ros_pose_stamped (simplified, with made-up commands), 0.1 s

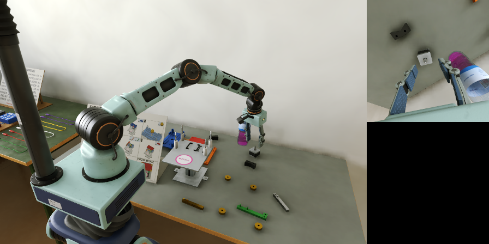R 654 -392 93, 22 -10 -97, 43 90 1, 62. Base. Camera -459 -486 743, 81 35 -46, 40 -92 0
pose: {position: {x: 0.6543, y: -0.3921, z: 0.0926}, orientation: {x: 0.219, y: 0.968, z: -0.023, w: 0.121}}
gripper: {position: 0.0616}
base: {forward: 0.0000, left: 0.0000, turn_left: 0.000}

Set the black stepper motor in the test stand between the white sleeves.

pose: {position: {x: 0.6565, y: -0.3979, z: 0.0749}, orientation: {x: 0.228, y: 0.965, z: -0.023, w: 0.129}}
base: {forward: -0.0001, left: 0.0000, turn_left: 0.000}
